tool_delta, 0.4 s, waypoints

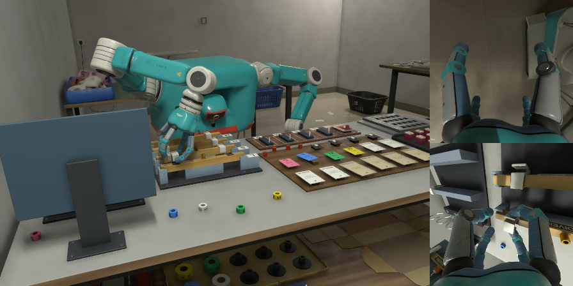R -136 336 898, -45 88 -15, 81 33 -48, 41, tips 0 -27 123, 28 0 123, 0 27 123, -27 0 123. L 346 697 1582, 0 100 0, -46 0 -89, 126, tips 0 73 123, 73 0 123, 0 -73 123, -73 0 123. Base. Camera 1241, -1 33 94, 100 4 0

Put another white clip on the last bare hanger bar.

R498505505502497499485t500500500i495500499m500496499r499500500 L500500500500500498500 B500500500
